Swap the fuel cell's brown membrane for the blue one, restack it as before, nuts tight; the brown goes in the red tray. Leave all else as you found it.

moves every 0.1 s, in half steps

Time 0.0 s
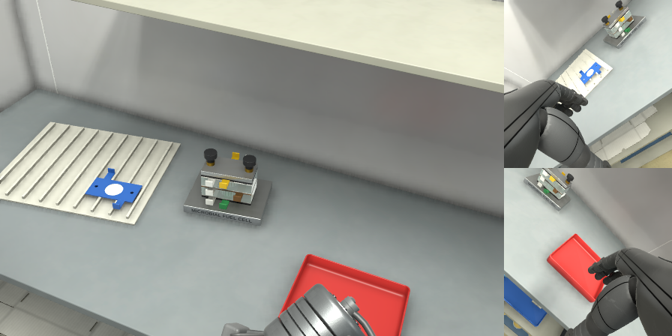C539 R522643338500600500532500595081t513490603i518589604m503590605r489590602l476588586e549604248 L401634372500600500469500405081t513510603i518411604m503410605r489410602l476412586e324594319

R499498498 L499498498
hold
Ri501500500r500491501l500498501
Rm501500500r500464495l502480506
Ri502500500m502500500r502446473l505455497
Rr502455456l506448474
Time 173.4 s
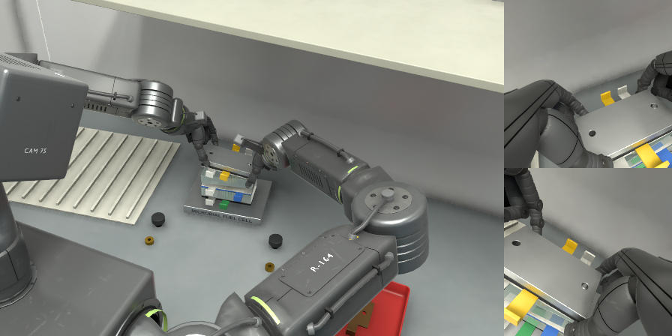C539 R507672461463592508521500598034t512508604i512572605m505537553r492536547l482535542e549617367 L485664467536593491475500403035t512494605i511430605m505463558r492466552l483467547e391605432

L499498494500494500500
L497498495m500500497r500500498l500500498
hold
hold
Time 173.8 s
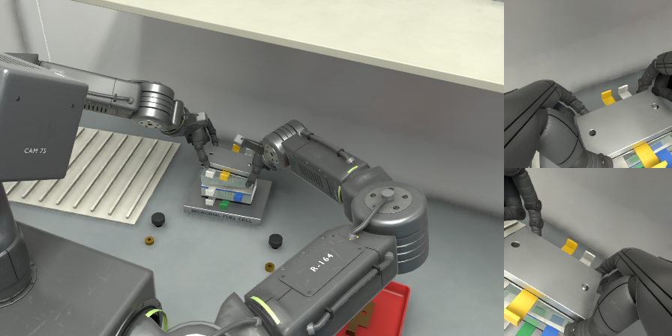C539 R507672461463592508521500598034t512508604i512572605m505537553r492536547l482535542e549617367 L485664467536593492478500402035t512494605i512430605m505463554r492467550l482467544e392604431

Lm500499498r500499498l500499499
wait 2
L499502498
R498498497 L499506498
Rt504526496 L499510498t503468494r499499499l500499499
R499500498 L499512498
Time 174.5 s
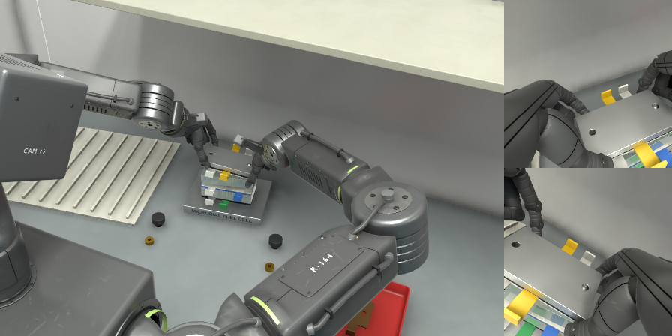C539 R507672461463592508521500598034t512508605i512572605m505537553r492536547l482535542e549617367 L485664467537593492478500402035t513494605i513430605m505462553r492465548l482465543e392605432

R499500498 L499516498
L499520498
R499502498 L499522498
L499522498
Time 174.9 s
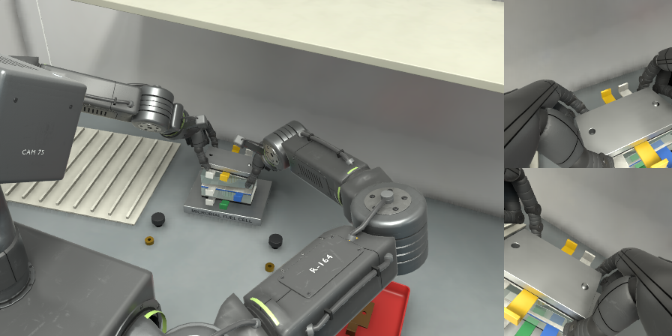C539 R507672461463592508521500598034t513508605i512572605m505537553r492536547l482535542e549617367 L485665467537593492478500402035t513494605i513430605m505462553r491465547l482465543e392606432

hold
hold
Rt502526495
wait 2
L499504498t500484499i501517498
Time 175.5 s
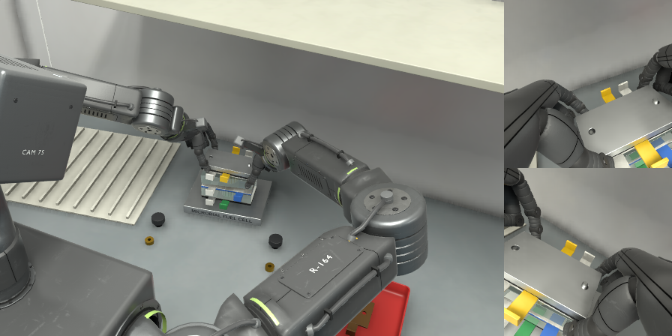C539 R507673461463592508521500598034t513508605i512572605m505537553r492536547l482535542e549618367 L485666467537593492478500402035t514494605i513430605m505462553r491465547l482465543e392606432

L499500498t500501500i500501500
Li500499500
Rt501526496 L501498497t500501500i500498500
L501490495t500501500i500498500
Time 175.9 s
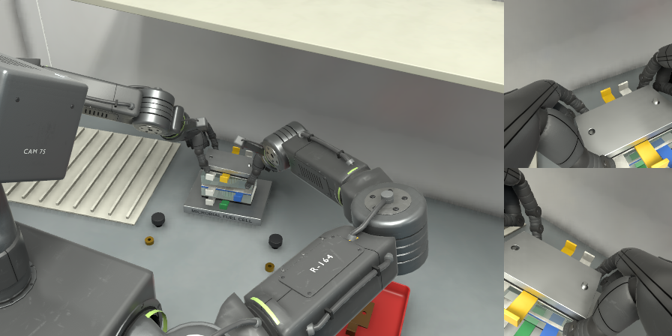C539 R507673461463592508521500598034t513508605i512572605m505537553r492536547l482535542e549618367 L485667467536593492478500402039t514497605i513427605m505462553r491465547l482465543e392606432

L501478495t500502500i500498500
L502470492t500504500i500494500m500501503r500501503l500502502e504482495
L502470492t499502500i500495500m500500505l500501502
L501478495i500497500m500500505r500502504l501502505
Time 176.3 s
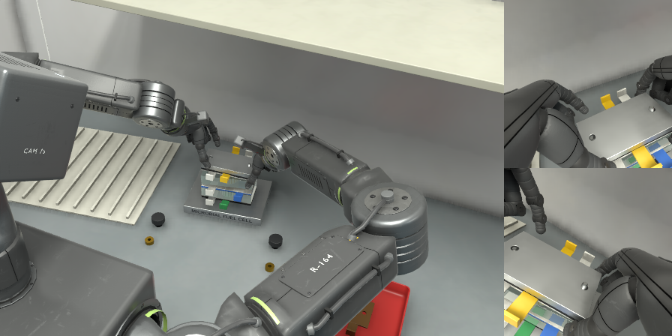C539 R507673461463592508521500598034t512507605i512572605m505537553r492536547l482535542e549617367 L486662466536593492478500402045t513500605i513422605m505463556r491466550l482466545e392604431

Lm500500505r500500505l500500503
L499494498m500500504r500500504l500501502
Lm500501504l500500501
Lr500500502l500500501
hold
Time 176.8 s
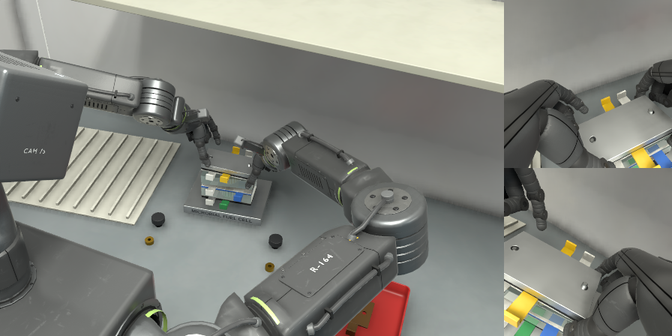C539 R507673461463592508521500598035t512507605i512572605m505537553r492536547l482535542e549617367 L486661466536593492478500402044t513499605i513422605m505464562r491466554l482467548e392603431

Lt500495500i500506500l501501502
L499500498t500490500i500512500l501501502
Lt500489500i500513500
L499502498t500490500i500505500
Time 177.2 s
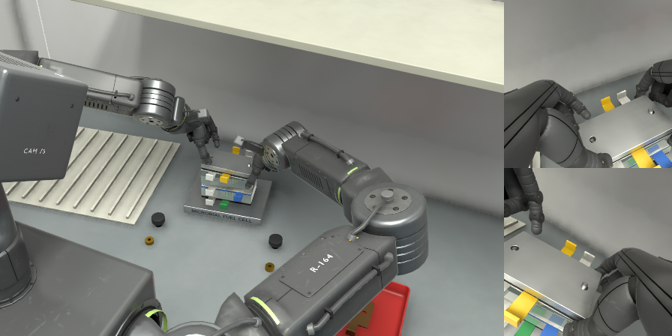C539 R507673461463592508521500598035t512507605i512572605m505537553r492536547l482535542e549617367 L486661466536593492478500402029t513490605i513434605m505464562r491466555l482468550e392603431

Lt500497500i500501500
L498502497t501490499i501513498m500500499r500500499l500500499
Lt500501500i500502500m500500501r500500501l500499500
Lt500498500i500503500r500500501
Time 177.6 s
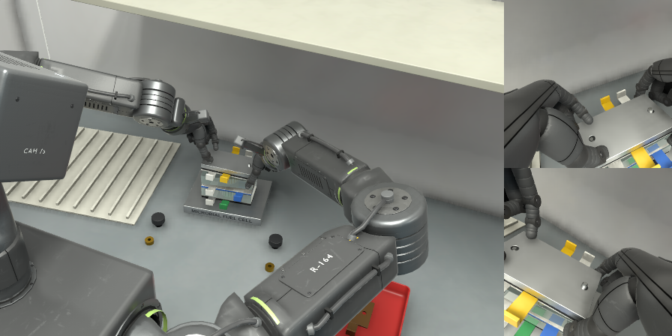C539 R507673461463592508521500598035t512507605i512572605m505537553r492536547l482535542e549617367 L486662466536593492478500402020t513484604i513440605m505464562r491466555l482467549e392603431

L499504498i499495501m500500501r500500501l500500501
Rt500526495 L499508498
R498498497 L499512498
R498500497 L499512498
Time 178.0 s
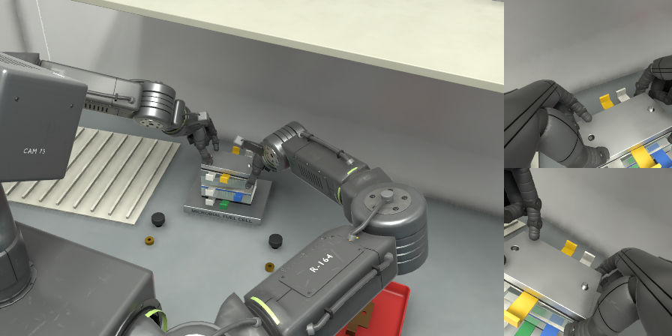C539 R507673461463592508521500598034t512508605i512572605m505537553r492536547l482535542e549617367 L486663466537593492478500402022t513485605i513437605m505464563r491466556l482467550e392604431

R498502497 L498514497
R499504498 L499518498
R499504498 L499520498
R499504498 L499516498
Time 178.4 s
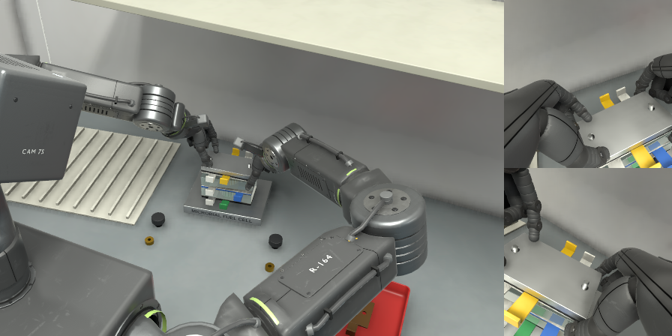C539 R507674461463592509521500598034t512508604i512572605m505537553r492536547l482535542e549618367 L486664466537593492478500402022t513485605i513437605m505464563r491466556l482467550e392605432

L499516498t499500500
hold
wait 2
R499498498
hold
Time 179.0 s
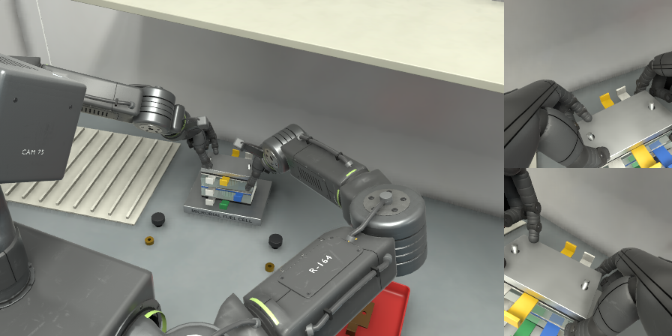C539 R507674461463592509521500598034t512508604i512572605m505537553r492536547l482535542e549618367 L486665466537593492478500402022t513485604i513437605m505464563r491466556l482467550e392606432

R499500498
R499506498 L501516497t498500500
R499514498 L501524497
Re496500505 L501524497
hold
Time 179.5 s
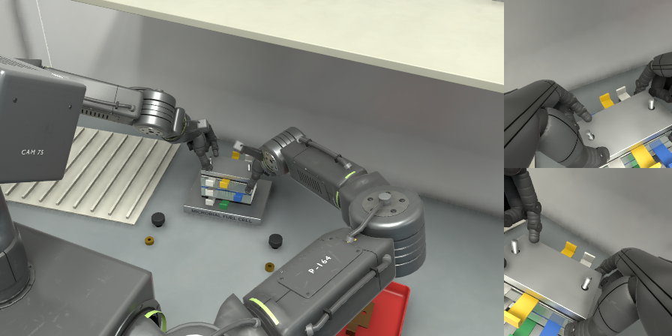C539 R507676461463592509521500598034t512508604i512572605m505537553r492536547l482535542e548619367 L486667466537593492478500402022t513485604i513437605m505464563r491466556l482467550e393607432

R499502498
Lt498500500
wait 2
R499504498t500513499i501486499 L497498499t498506500i500493500
Rt500501500i500500501 L493486500t498512500i500488500
